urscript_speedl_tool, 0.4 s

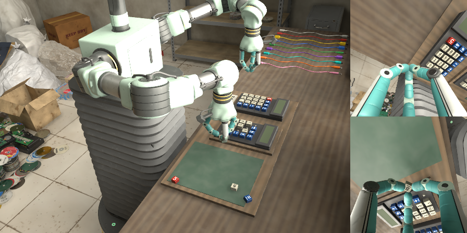R 108 683 848, -1 100 -1, -10 1 100, 17, tips 0 -17 132, 14 8 132, -14 7 133. L 273 623 1224, 0 100 1, 55 1 -84, 0, tips 0 9 147, 6 -3 147, -7 -3 147. Base. Camera 744, -4 57 82, 100 8 0

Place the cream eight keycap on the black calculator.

speedl(in_tool([-0.188, 0.141, 0.005, 0.00, 0.00, 1.08]), a=5) # right
rq_move(253) # right
set_thumb([0.000, 0.000, 0.000]) # right
set_index([0.000, 0.000, 0.000]) # right
set_middle([0.000, 0.000, 0.000]) # right
speedl(in_tool([0.001, -0.001, 0.000, 0.00, 0.00, 0.00]), a=5) # left
rq_move(254) # left
set_thumb([0.000, 0.000, 0.000]) # left
set_index([0.000, 0.000, 0.000]) # left
set_middle([0.000, 0.000, 0.000]) # left
set_base([0.000, 0.000, 0.000])
